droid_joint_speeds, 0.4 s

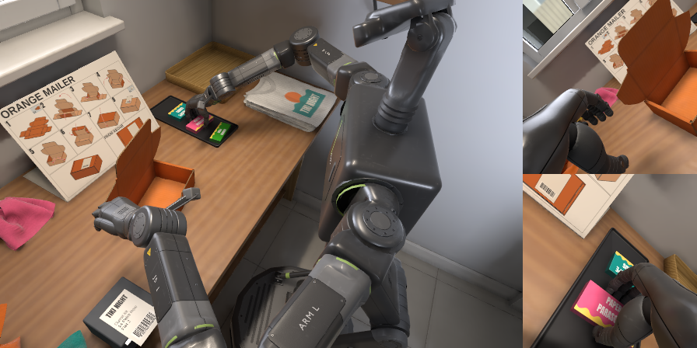R joints 83 58 -111 86 47 -43 69, 547 -401 21, -1 -4 -100, 96 -27 0, 45, tips 15 13 124, 21 73 125, 4 73 125, -12 73 121, -28 70 109. L joints 97 67 -101 121 54 -42 46, 483 214 201, 22 -10 -97, -88 40 -24, 62, tips 15 -8 124, 21 -85 125, 4 -86 125, -12 -86 122, -26 -83 111. Torso joints 347. Base. Camera 166 574 856, 8 -68 -73, -97 -22 10

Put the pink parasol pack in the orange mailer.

[0.21, 0.12, 0.09, 0.19, 0.19, -0.23, -0.21, 0.69, 0.000, 0.000, 0.000, 0.000, 0.000, 0.000, 0.000, 0.000, 0.000, 0.000, 0.000, 0.000, 0.000, 0.000, 0.000, 0.00, 0.00, 0.00, 0.00, 0.00, 0.00, 0.00, 0.35, 0.000, 0.000, 0.000, 0.000, 0.000, 0.000, 0.000, 0.000, 0.000, 0.000, 0.000, 0.000, 0.000, -0.004, -0.001, 0.000, 0.000, 0.000, 0.000]
